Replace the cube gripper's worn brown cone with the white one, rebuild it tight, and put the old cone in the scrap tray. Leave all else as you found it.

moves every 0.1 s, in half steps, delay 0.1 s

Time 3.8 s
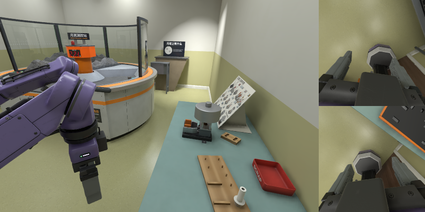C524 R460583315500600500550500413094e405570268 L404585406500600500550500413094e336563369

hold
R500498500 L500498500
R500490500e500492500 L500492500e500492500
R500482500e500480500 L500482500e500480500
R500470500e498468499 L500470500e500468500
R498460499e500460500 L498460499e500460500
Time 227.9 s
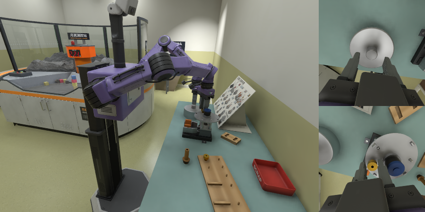C524 R564594451500600500541500409029e501526397 L562603502500600500477500403057e508508552

R498500499500362500500
R500500500500362500500
R500500500500362500500e513542485
R500500500500362500500
R500500500500362500500
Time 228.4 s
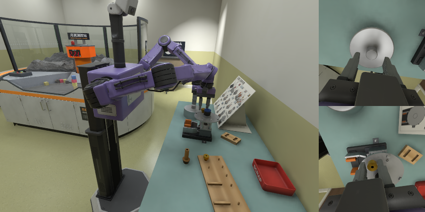C524 R564594451500600500600500494029e504534393 L562603502500600500477500403057e508508552

R500500500498362499500e508540491
R500500500498362499500
R498500499500362500500e509542494
R501500498500362500500
R500500500500362500500e507542500
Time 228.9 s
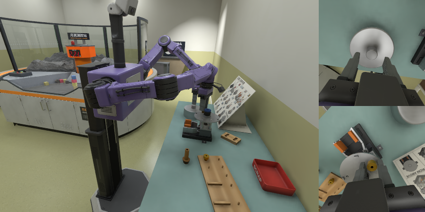C524 R564594451500600500542500591029e506545390 L562603502500600500477500403057e508508552

R500500500500370500500
R500500500500412500500
R500500500500458500471
R498500499500488500500
hold
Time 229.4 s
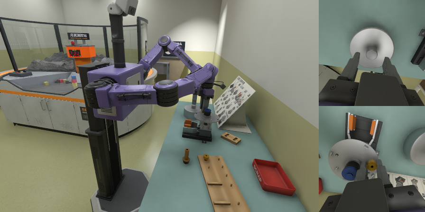C524 R564594451500600500482500598024e507550391 L562603502500600500477500403057e508508552

hold
R497500501500508500500
R497500501500548500500e498490499
R497500501500592500500
R497500501500622500500e496468499
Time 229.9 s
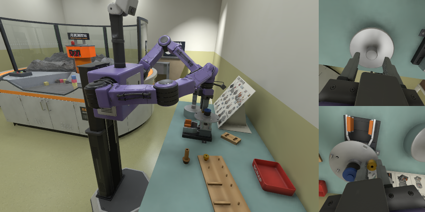C524 R564594451500600500498500600024e507549390 L562603502500600500477500403057e508508552

R497500501500632500500
R499500502500634500500e493464503
R499500502500634500500
R499500502500634500500e493464507
R499500502500632500500
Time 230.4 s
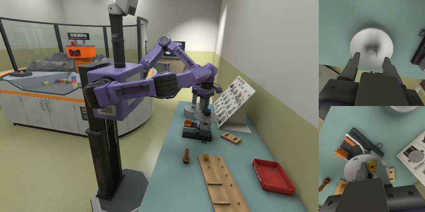C524 R564594451500600500584500553024e505541391 L562603501500600500477500403057e508508552

R499500502500632500500e491464511
R499500502500632500500
R499500502500634500500e489466512
R499500502500634500500
R499500502500632500500
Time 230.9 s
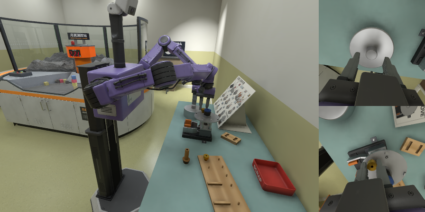C524 R564594451500600500589500453024e503533393 L562603501500600500477500403057e508508552

R499500502500632500500e487466520
R499500502500632500500
R499500502500632500500
R499500502500632500500e485470526
R499500502500634500500
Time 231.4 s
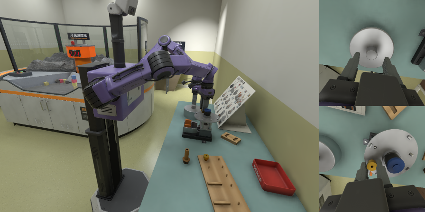C524 R564594451500600500504500400024e500525398 L562603502500600500477500403057e508508552

R499500502500634500500
R499500502500632500500e484474530
R499500502498632499500
R499500502498632499500
R499500502500632500500e484480535
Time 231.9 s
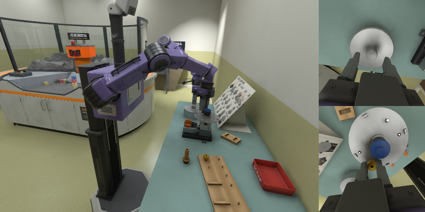C524 R564594451500600500416500446024e497518405 L562603501500600500477500403057e508508552

R499500502500626500500
R501500498500588500500
R499500497
hold
hold
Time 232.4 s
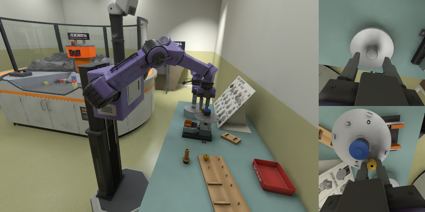C524 R564595452500600500401500512023e494515412 L562603502500600500477500403057e508508552

hold
R498500499500524500500
R498498499500542500500
R498498499500540500500
hold
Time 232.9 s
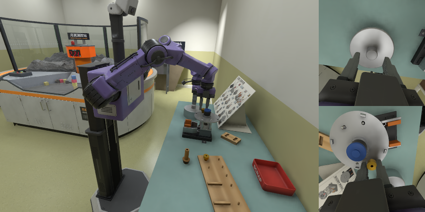C524 R564595452500600500404500527023e493515413 L562603502500600500477500403057e508508552

hold
hold
R497498498500502500514
R497498498500502500507
hold
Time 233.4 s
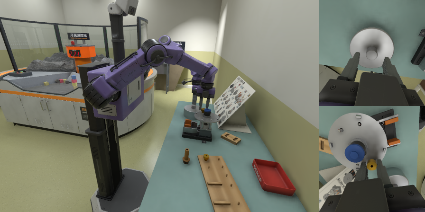C524 R564595451500600500405500532036e493514414 L562603502500600500477500403057e508508552

hold
R501494498
R502458501
R500422493500496500504e486480488
R494420459500476500500e482468459
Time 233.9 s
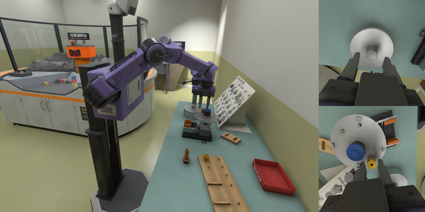C524 R564590451500600500406500533030e492513414 L562603502500600500477500403057e508508552

R486446416500450500500e481466424
R483478385499432502500e481470403
R483500375499424502500e482482394
R483520378499422502500e485494393
R483536382500422500500e487506395
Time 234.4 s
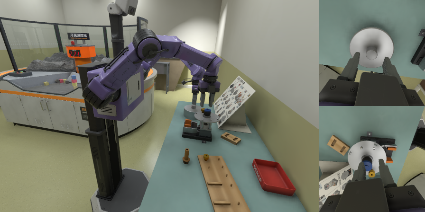C524 R561582431500600500400500490034e488507398 L562603501500600500477500403057e508508552

R483554390500422500500e490520400
R484566395498424499500e493530406
R487578402497424501500e497542411
R486582406499424502500
R486584409499424502500
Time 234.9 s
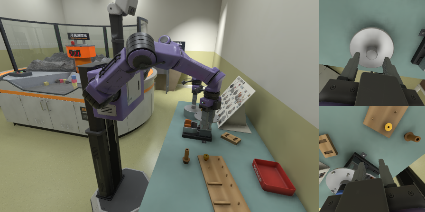C524 R557595407500600500424500435034e485511375 L562603502500600500477500403057e508508552

R486584409500426500500
R486584409498426499500
R486580413498430499500e487560433
R491554438500450500500
R496526471
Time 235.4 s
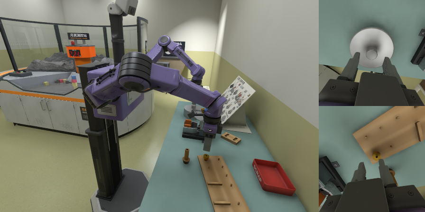C524 R554614386500600500472500404034e483524358 L562603502500600500477500403057e508508552

hold
hold
hold
hold
hold
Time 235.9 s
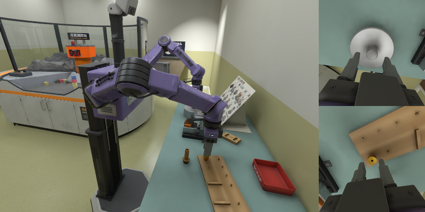C524 R554616385500600500477500403034e483527355 L562603502500600500477500403057e508508552

hold
R500500500
hold
hold
hold
R501512498
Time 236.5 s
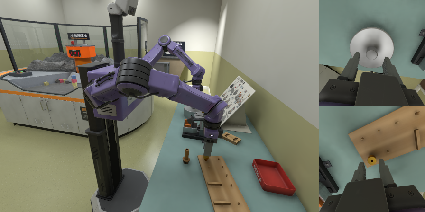C524 R554616384500600500477500403034e483527355 L562603502500600500477500403057e508508552

R503524499
R502538501
R500540500498500499500
R498530499
hold
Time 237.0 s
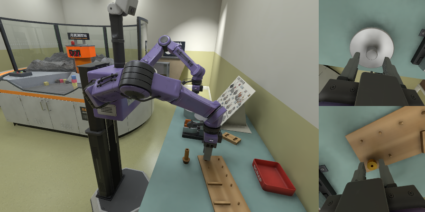C524 R554622384500600500477500403034e484529356 L562603502500600500477500403057e508508552

hold
hold
hold
R500500500500500500466
hold
R500500500
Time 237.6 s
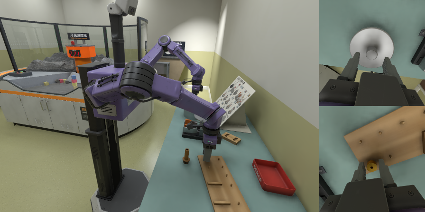C524 R554623384500600500477500403023e485530356 L562603502500600500477500403057e508508552

hold
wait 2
R500464500e489490495
R501434503500492500500e482478495
R506424516500456500500e488484497
R509442533500414500500e502500501
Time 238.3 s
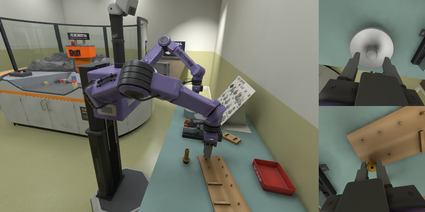C524 R554618384501600500479500402023e483528355 L562603502500600500477500403057e508508552

R514456543499386502500e512514503
R516460547499376502500e516518506
R516460547500376500500e517518507
R515460546500376500500e518518510
R513460545500374500500e519520511
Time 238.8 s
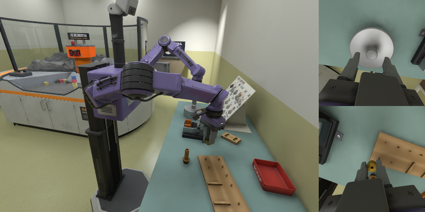C524 R557607393500600500557500418023e485530356 L562603502500600500477500403057e508508552

R515460546500374500500e522518515
R516460547500374500500e522518517
R516462547500376500500e523518520
R515462546500374500500e522516522
R514462543500376500500e523520523
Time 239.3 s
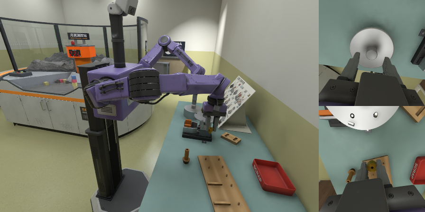C524 R561598404500600500600500502023e490534359 L562603502500600500477500403057e508508552

R513462545501380498500
R515462546501386498500
R516462547500384500500
R515464549500380500500e528516541
R515466549500376500500e528524541
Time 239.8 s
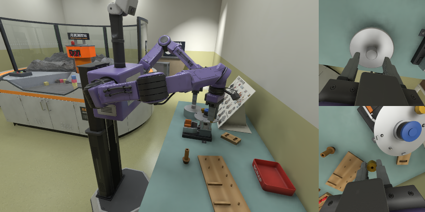C524 R564589414500600500557500582023e495537366 L562603502500600500477500403057e508508552

R514470548500374500500e525524541
R516482547500374500500e524532543
R515496546500382500500
R511504534500420500500
R506502516501460498500
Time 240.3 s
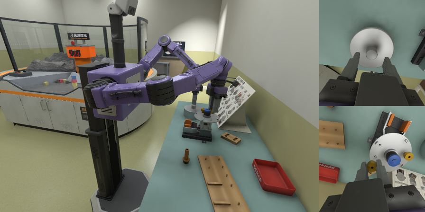C524 R568583425499600500463500593023e502543376 L562603502500600500477500403057e508508552

hold
hold
R498500499
R498506499
R499530502
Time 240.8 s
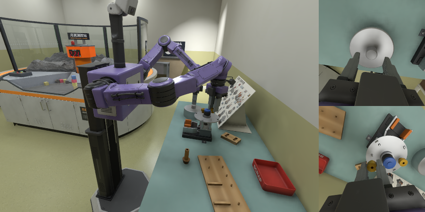C524 R569584427500600500447499585023e503544377 L562603501500600500477500403057e508508552

R498556499
R498562499
R498548499
R500526500500500500500
hold
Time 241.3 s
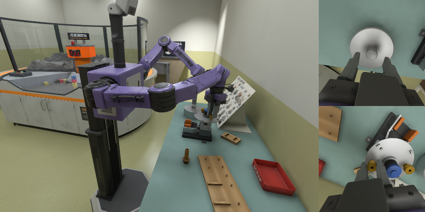C524 R568594427499600500447499585023e503549376 L562603502500600500477500403057e508508552

hold
hold
hold
R500504500498548499500e500496500
R500504500498598499500
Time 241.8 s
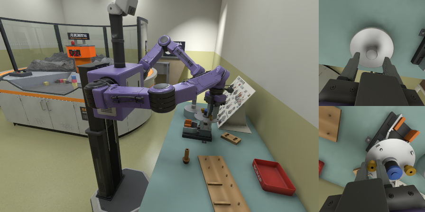C524 R568594427499600500449499586023e503550376 L562603502500600500477500403057e508508552

R500504500498632499500
R500504500500638500500e496464502
R500504500500638500500
R500504500500640500500e493468503
R500504500499640502500
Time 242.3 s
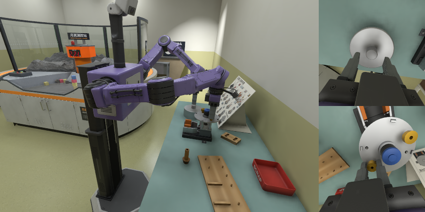C524 R568594427500600500544500590023e502543376 L562603502500600500477500403057e508508552

R500504500499640502500
R500504500500640500500e492464509
R500504500500640500500
R500504500500638500500
R500504500500638500500e492464519
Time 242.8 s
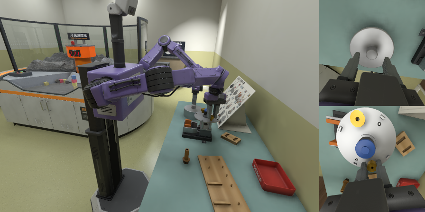C524 R568594427500600500600500491023e500532379 L562603502500600500477500403057e508508552

R500504500500640500500
R500504500500640500500
R500504500500640500500e492466523
R499504502500638500500
R499504502500640500500
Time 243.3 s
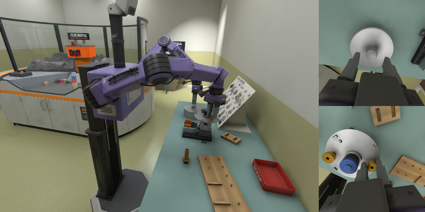C524 R568594427500600500548500412023e498526383 L562603502500600500477500403057e508508552

R499504502500640500500e489468531
R499504502500640500500
R499504502500638500500
R499504502500638500500e489474538
R499504502500638500500
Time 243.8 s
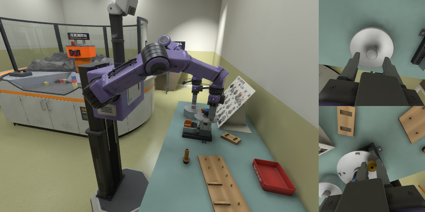C524 R568595427500600500444500417023e496518390 L562603502500600500477500403057e508508552

R499504502500640500500
R499504502500632500500e489480538
R500504500500592500500
hold
hold
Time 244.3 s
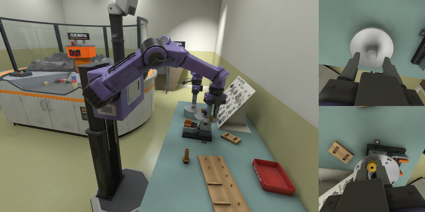C524 R568595427500600500400500495023e494514399 L562603502500600500477500403057e508508552

R500504500500502500500
hold
R499504502500500500515
R499504502500500500506
hold
hold
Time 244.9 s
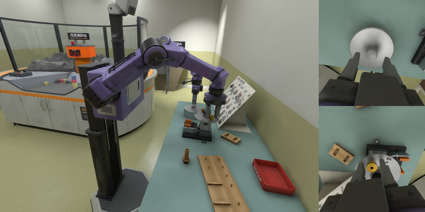C524 R568595427499600500400499497029e494514399 L562603502500600500477500403057e508508552

R500498500500492500500
R500498500500452500500
R500498500500408500500
R500500500500376500500e510518461
R499500497500366500500
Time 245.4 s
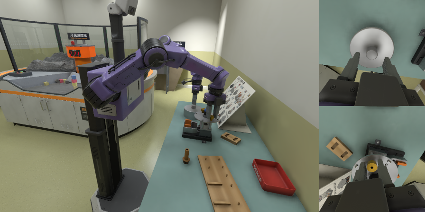C524 R568595427500600500404500472029e494515397 L562603502500600500477500403057e508508552

R498500499500364500500
R500498500500364500500e510528461
R500498500500364500500
R501500498500366500500
R500500500500366500500e512534467
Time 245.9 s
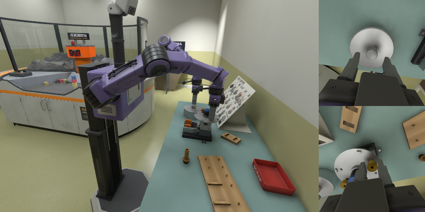C524 R568595427500600500478500402029e497520388 L562603502500600500477500403057e508508552

R500500500500364500500
R500500500500364500500
R500500500500364500500e510536475
R500500500500366500500
R500500500500366500500e509540480
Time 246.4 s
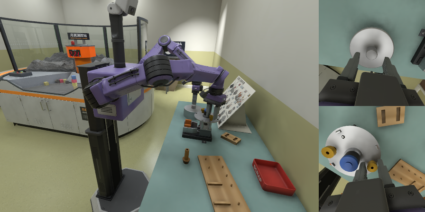C524 R568595427500600500575500434029e499528381 L562603502500600500477500403057e508508552

R500500500500364500500
R498500499500364500500e508538484
R500498500498364499500
R500500500498364499500e508538488
R500500500500364500500
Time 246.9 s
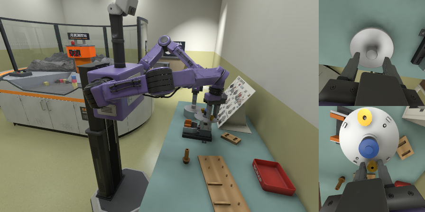C524 R568595427500600500594500534029e501536377 L562603502500600500477500403057e508508552

R500500500500366500500e507542490
R500500500500366500500
R498500499500372500500
R498500499500412500500e506524499
R500500500500456500471
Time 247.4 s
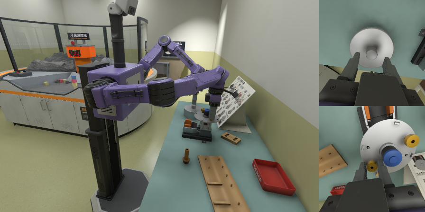C524 R568594427500600500516500599029e502544376 L562603502500600500477500403057e508508552

R500500500
hold
hold
R500500500500510500500
R500500500500550500500
